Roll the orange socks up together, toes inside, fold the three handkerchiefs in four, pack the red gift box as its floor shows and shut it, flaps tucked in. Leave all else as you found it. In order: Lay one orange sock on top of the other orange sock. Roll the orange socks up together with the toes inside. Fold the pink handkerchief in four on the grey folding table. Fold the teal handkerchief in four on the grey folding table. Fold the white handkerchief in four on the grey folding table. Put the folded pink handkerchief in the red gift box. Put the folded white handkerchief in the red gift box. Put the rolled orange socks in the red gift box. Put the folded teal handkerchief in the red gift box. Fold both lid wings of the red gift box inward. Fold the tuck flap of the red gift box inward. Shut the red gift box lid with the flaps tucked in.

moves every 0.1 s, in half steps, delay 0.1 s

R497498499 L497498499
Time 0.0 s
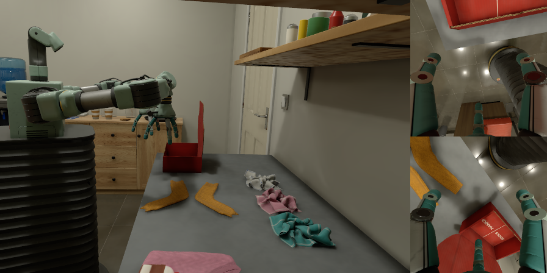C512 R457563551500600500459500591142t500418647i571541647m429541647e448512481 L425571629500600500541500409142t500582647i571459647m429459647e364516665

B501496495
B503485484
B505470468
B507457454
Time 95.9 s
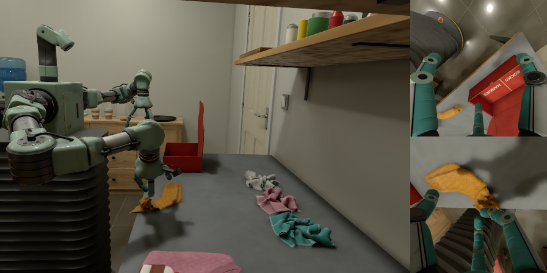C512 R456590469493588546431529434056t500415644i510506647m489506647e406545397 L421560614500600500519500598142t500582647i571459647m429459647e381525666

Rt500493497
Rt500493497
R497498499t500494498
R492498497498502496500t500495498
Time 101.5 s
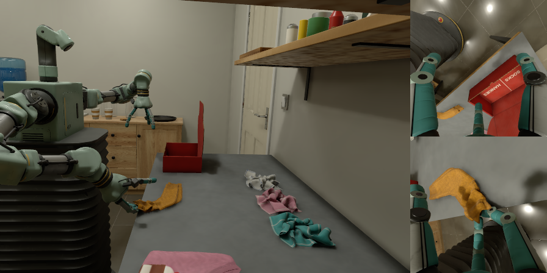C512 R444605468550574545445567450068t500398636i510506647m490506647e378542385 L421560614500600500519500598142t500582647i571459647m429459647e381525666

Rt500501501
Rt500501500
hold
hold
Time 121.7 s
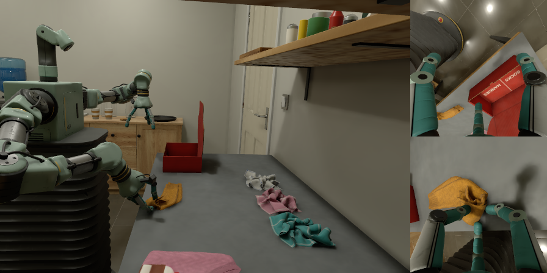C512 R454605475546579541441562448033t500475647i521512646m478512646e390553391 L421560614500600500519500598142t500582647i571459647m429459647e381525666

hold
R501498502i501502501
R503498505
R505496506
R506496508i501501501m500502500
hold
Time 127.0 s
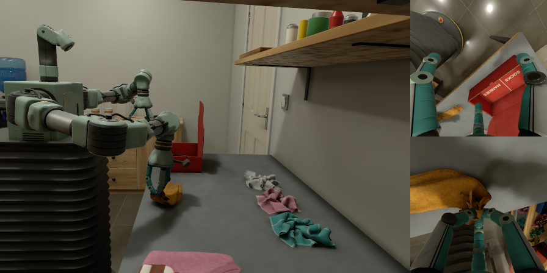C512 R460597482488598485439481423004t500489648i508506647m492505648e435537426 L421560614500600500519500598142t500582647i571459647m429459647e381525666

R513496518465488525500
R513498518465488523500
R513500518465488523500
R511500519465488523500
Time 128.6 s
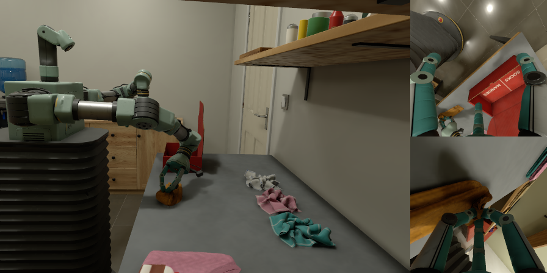C512 R468600493469564430473423441004t500489648i508507647m492505648e448529484 L421560614500600500519500598142t500582647i571459647m429459647e381525666

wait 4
R498498496
hold
R497498495
hold
R496498497
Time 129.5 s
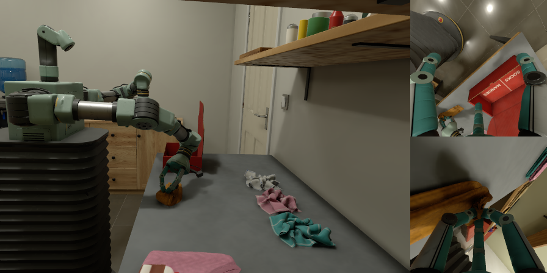C512 R468600493469564430474423441004t500489648i508507647m492505648e448529484 L421560614500600500519500598142t500582647i571459647m429459647e381525666

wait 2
Rt500510495i490492493m511493492
R497496499502500499500t500502497i498497496m503497496
R497494499504500498500t500494499i506502499m494503499
R500492500507500497500t500491499i509503499m491504499
R501494502507500497500t500491500i510504501m490505500
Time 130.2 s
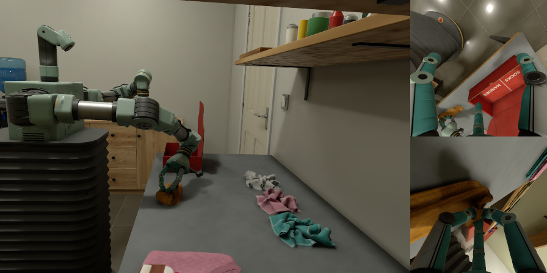C512 R468600493469565430474424441007t500487647i509507646m491506646e448529484 L421560614500600500519500598142t500582647i571459647m429459647e381525666

R502496504509500496500t500495500i506502501m494503500
R501498506509500496500
R502498510509500496500i500500501
R502498510509500496500t500501500i499500500
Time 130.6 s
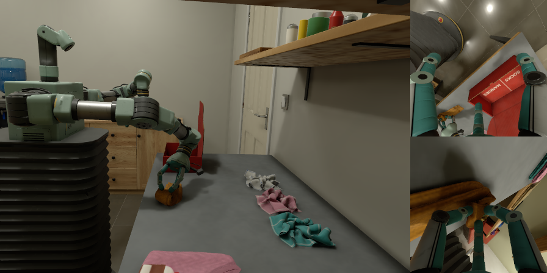C512 R468600494470568433472427438025t500479646i518510647m482510646e448528482 L421560614500600500519500598142t500582647i571459647m429459647e381525666

R502498510509500496500m501500500
R502498510509500496500
R502500510509500496500
R502500510509500496500
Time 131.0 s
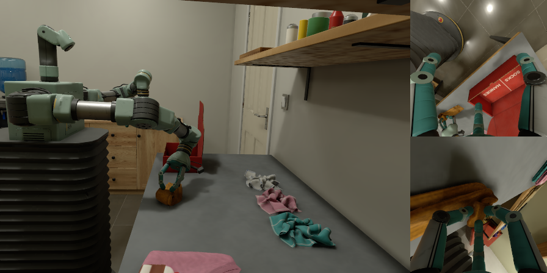C512 R469600496472572437470431434024t500480646i517510647m483510646e448528480 L421560614500600500519500598142t500582647i571459647m429459647e381525666

R502500508509500496500
R501498506507500497500
R500498504505500497500
R501498502504500498500
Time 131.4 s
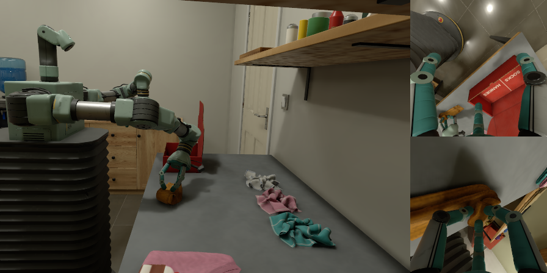C512 R470600497473575440469434431023t500480646i517510647m483510646e448528479 L421560614500600500519500598142t500582647i571459647m429459647e381525666

hold
hold
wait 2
R497490499505500497500t500498500i502501500m498501500
R497484499509500496500t500490500i509505500m491505500
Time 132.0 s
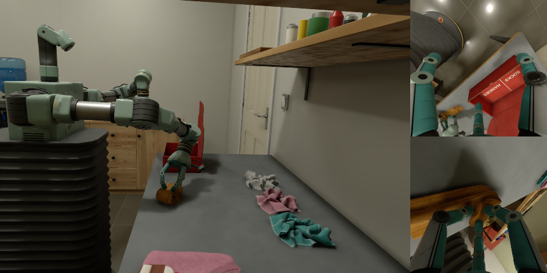C512 R470600498474576441469435430023t500480646i517510647m483510646e448528479 L421560614500600500519500598142t500582647i571459647m429459647e381525666

R497472499519500493500
R497466499524500491500
R496460497533500486500e499490419
R496458495539500484500e495496405
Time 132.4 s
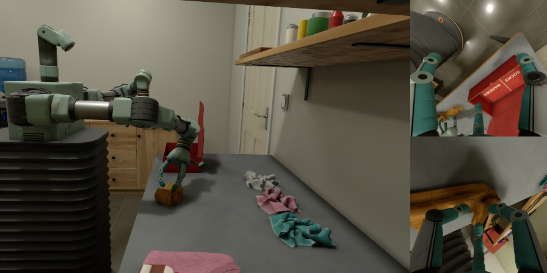C512 R470597498476581447467442426042t500471646i525514647m475515646e448526473 L421560614500600500519500598142t500582647i571459647m429459647e381525666

R496460491542500482500e489504392
R493464486545498483500
R491468480545496483500
R489472476545492483500
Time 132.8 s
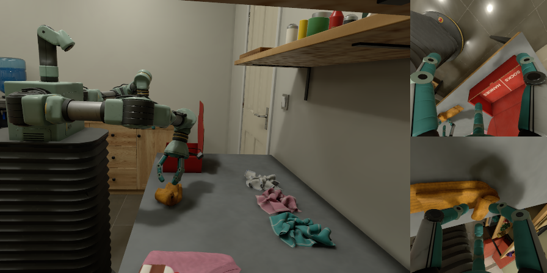C512 R470592498484592465463462415044t500470646i526515647m474515646e447526457 L421560614500600500519500598142t500582647i571459647m429459647e381525666

R486474471545490483500
R485478467543488484500
R483482464542488485500
R483486464537488485500
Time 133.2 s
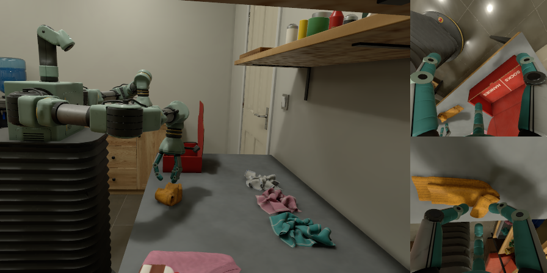C512 R469589495494599488465486407044t500470646i526515647m474515646e442529438 L421560614500600500519500598142t500582647i571459647m429459647e381525666

R484490466530488488500
R487494473522490490500
R491496482514494493500
hold
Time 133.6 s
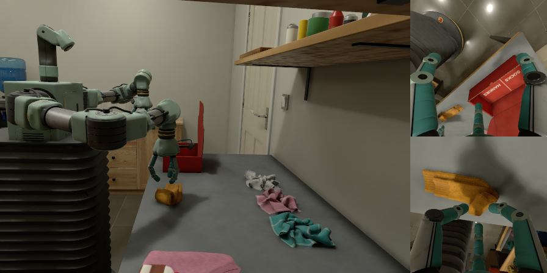C512 R467587490501600505471505404044t500470646i526515647m474515646e435533425 L421560614500600500519500598142t500582647i571459647m429459647e381525666

hold
hold
hold
Rt500494500i497498500m502498501
Rt500490502
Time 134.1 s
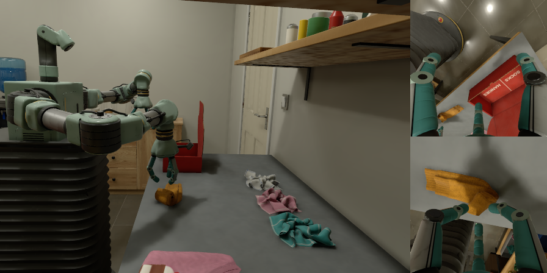C512 R466587490503600509472509404044t500470646i526515647m474515646e433534422 L421560614500600500519500598142t500582647i571459647m429459647e381525666

Rt500490502i497498500m503498501
R497496499t500491501i496498500m504498500
Rt500493500m504498499
Rt500493500
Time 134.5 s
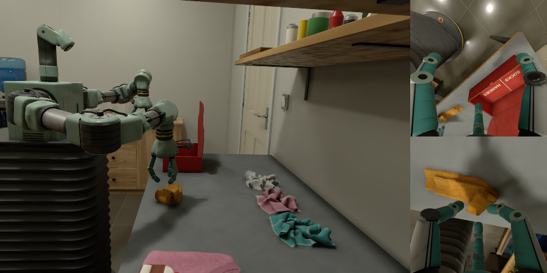C512 R466587490503600509472509404046t500459648i522513647m477513647e433534422 L421560614500600500519500598142t500582647i571459647m429459647e381525666

Rt500493500
Rt500494499
Rt500494499
Rt500494499
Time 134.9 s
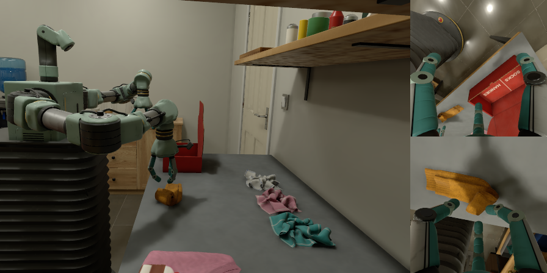C512 R466587490503600509472509404048t500451648i520512647m479512646e433534422 L421560614500600500519500598142t500582647i571459647m429459647e381525666

Rt500495499
hold
hold
hold
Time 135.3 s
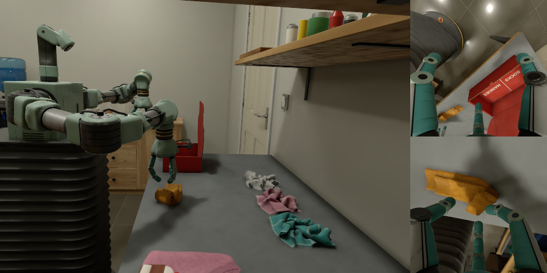C512 R466587490503600509472509404053t500444646i520512647m480512646e433534422 L421560614500600500519500598142t500582647i571459647m429459647e381525666

R496500495505502497500
R493502490509506496500
R490506483516512492500
R485508478524516491500
R483512473532520487500
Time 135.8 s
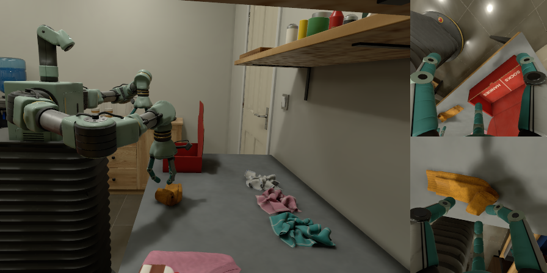C512 R466588489506599514469515406053t500444646i520512647m480512646e431536419 L421560614500600500519500598142t500582647i571459647m429459647e381525666

R481516469535522486500
R481520469537522485500
R482524471538520487500
R485528478535514486500
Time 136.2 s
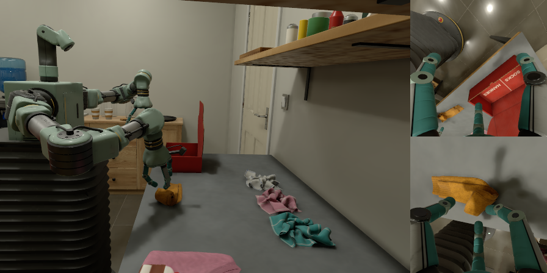C512 R463590485515594530461534414053t500444646i520512647m480512646e420543408 L421560614500600500519500598142t500582647i571459647m429459647e381525666

R491532485533510486500
R493534490529504486500
R495536494524502489500
R496536495520500491500
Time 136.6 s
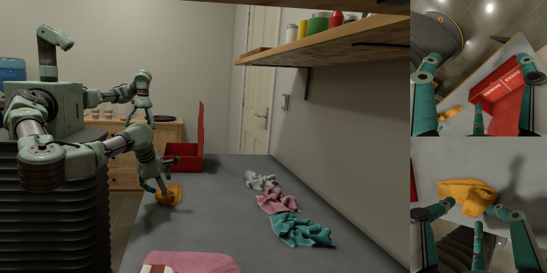C512 R462595483523586545460551424053t500444646i520512647m480512646e408550400 L421560614500600500519500598142t500582647i571459647m429459647e381525666

R496536497514500493500
R498536501510500493500
R500536504
R503530512
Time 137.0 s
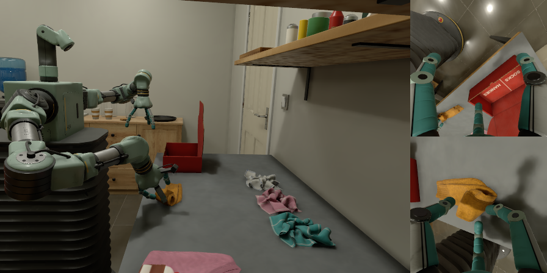C512 R462600483526582551462558428053t500444646i520512647m480512646e402554398 L421560614500600500519500598142t500582647i571459647m429459647e381525666

R506520517
R508512516
R507504514
R503500512
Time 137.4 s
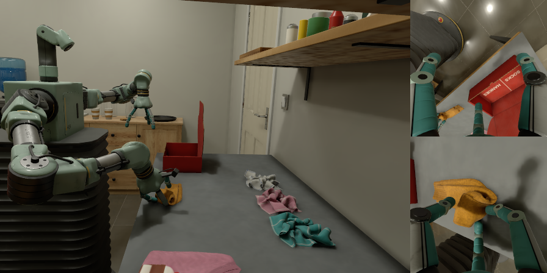C512 R463604485527581552462559428052t500444646i520512647m480512646e403557399 L421560614500600500519500598142t500582647i571459647m429459647e381525666

hold
hold
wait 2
Rt500509500
Rt500507501
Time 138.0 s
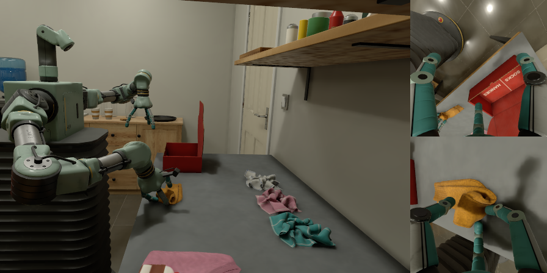C512 R464605486527581552462559428052t500444646i520511646m480512646e404557400 L421560614500600500519500598142t500582647i571459647m429459647e381525666

Rt500506501
Rt500505501
Rt500506500
Rt500507500
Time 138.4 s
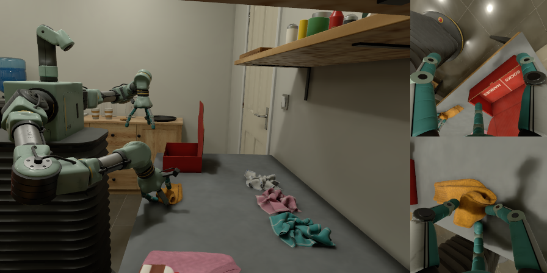C512 R464605486527581552462559428046t500452647i520511646m480512646e404557400 L421560614500600500519500598142t500582647i571459647m429459647e381525666

Rt500506500
Rt500506500
Rt500506500
Rt500506500
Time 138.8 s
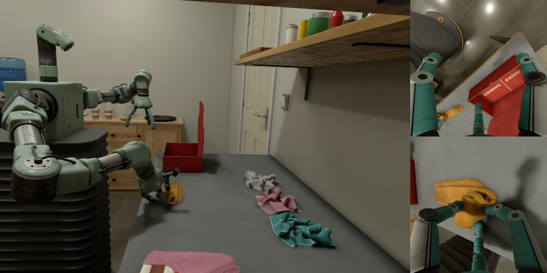C512 R464605486527581552462559428041t500460647i520511646m480512646e404557400 L421560614500600500519500598142t500582647i571459647m429459647e381525666

Rt500506500
Rt500506500
Rt500506500
Rt500506499
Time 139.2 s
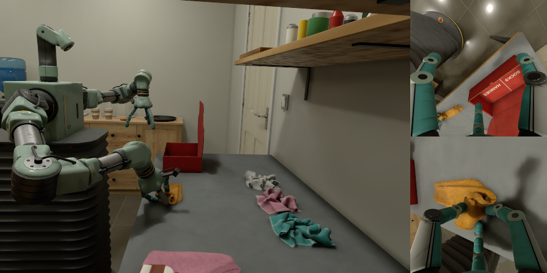C512 R464605486527581552462559428036t500468647i520511646m480512646e404557400 L421560614500600500519500598142t500582647i571459647m429459647e381525666

Rt500506499
Rt500506499
hold
hold
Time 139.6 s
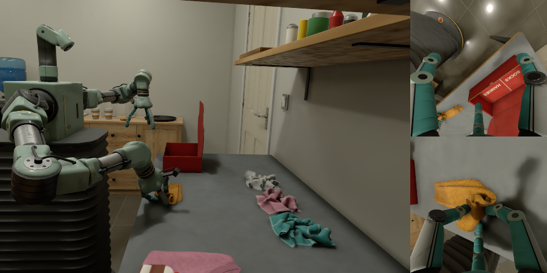C512 R464605486527581552462559428032t500475647i520511646m480512646e404557400 L421560614500600500519500598142t500582647i571459647m429459647e381525666

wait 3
R500498500497500504500
R501496502492500506500
R502492504483498510500
R503490507477496513500
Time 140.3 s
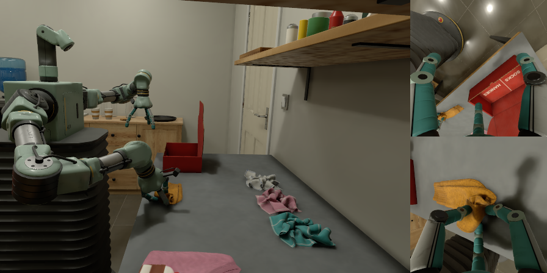C512 R464605486526582551461557428030t500477646i520511646m480512646e405557401 L421560614500600500519500598142t500582647i571459647m429459647e381525666

R504488509470494516500
R505486511466494518500
R505486511462494518500
R505486511462494518500
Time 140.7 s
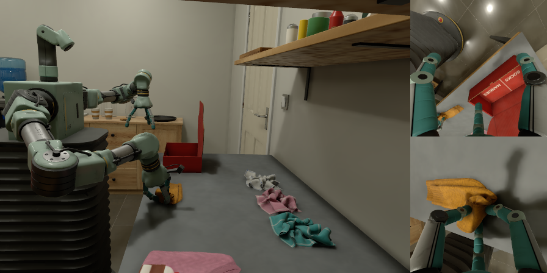C512 R465604487519590540459544420030t500477646i520512647m480512646e414554406 L421560614500600500519500598142t500582647i571459647m429459647e381525666

R505486511459492517500
R507486510461492516500
R505486511461492516500
R508488512461490516500
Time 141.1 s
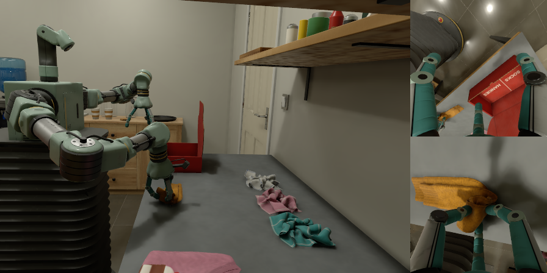C512 R465602488508597521460522411030t500477646i520512647m480512646e425548415 L421560614500600500519500598142t500582647i571459647m429459647e381525666

R508490512461490516500
R508490512461488516500
R508490512460488514500
R506490513460486514500
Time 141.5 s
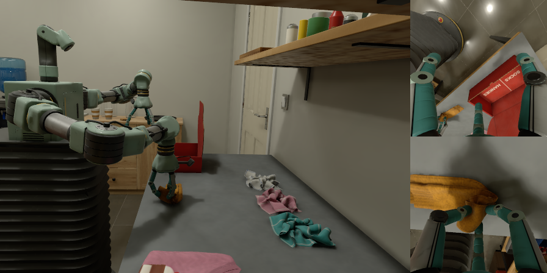C512 R466601489499600500463500407030t500477646i520512647m480512646e435541426 L421560614500600500519500598142t500582647i571459647m429459647e381525666

R506490513460486514500
R507492514461486512500
R509494514460486510500
R507494514461484507500
